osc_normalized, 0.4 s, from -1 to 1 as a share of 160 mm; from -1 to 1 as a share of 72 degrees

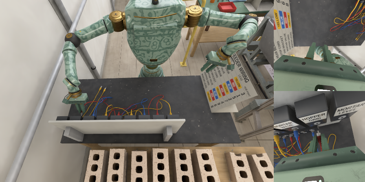R 575 -483 198, 49 1 -87, 0 -100 -1, 13. L 373 293 313, -1 -34 -94, -5 -94 34, 26. Base. Camera 893 -74 969, -51 -6 -86, 0 100 -7

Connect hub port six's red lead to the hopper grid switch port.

[0.051, -0.013, -0.003, 0.001, 0.016, 0.000, 1.00, 0.000, 0.000, 0.000, 0.000, 0.000, 0.000, 0.52, 0.000, 0.000, 0.000]
